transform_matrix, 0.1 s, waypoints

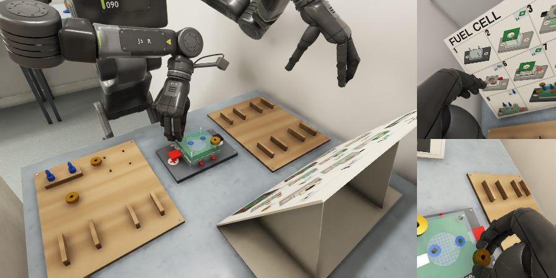R 448 -34 60, 0 0 -100, 63 -78 0, 18, tips 16 29 124, 24 62 126, 7 63 126, -10 43 56, -22 41 51. L 619 225 234, 0 -1 -100, -94 -33 0, 96, tips 15 12 123, 21 -106 124, 4 -106 125, -13 -107 122, -28 -105 102. Base. Camera 889 -249 446, -63 45 -64, 56 83 3
right matrix: 0.780 0.626 -0.001 0.448 0.626 -0.780 0.004 -0.034 0.002 -0.003 -1.000 0.060; gripper: 0.018; thumb: 0.016 0.029 0.124; index: 0.024 0.062 0.126; middle: 0.007 0.063 0.126; ring: -0.010 0.043 0.056; little: -0.022 0.041 0.051
left matrix: 0.335 -0.942 -0.002 0.619 -0.942 -0.335 -0.006 0.225 0.005 0.004 -1.000 0.234; gripper: 0.096; thumb: 0.015 0.012 0.123; index: 0.021 -0.106 0.124; middle: 0.004 -0.106 0.125; ring: -0.013 -0.107 0.122; little: -0.028 -0.105 0.102
base: 0.000 0.000 0.000

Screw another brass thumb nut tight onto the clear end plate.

right matrix: 0.584 0.811 -0.004 0.448 0.811 -0.584 0.011 -0.034 0.007 -0.009 -1.000 0.060; gripper: 0.020; thumb: 0.015 0.028 0.124; index: 0.023 0.062 0.125; little: -0.021 0.041 0.051
left matrix: 0.335 -0.942 -0.002 0.619 -0.942 -0.335 -0.005 0.226 0.004 0.003 -1.000 0.234; middle: 0.004 -0.106 0.126; ring: -0.013 -0.106 0.122
base: 0.000 0.000 -0.001
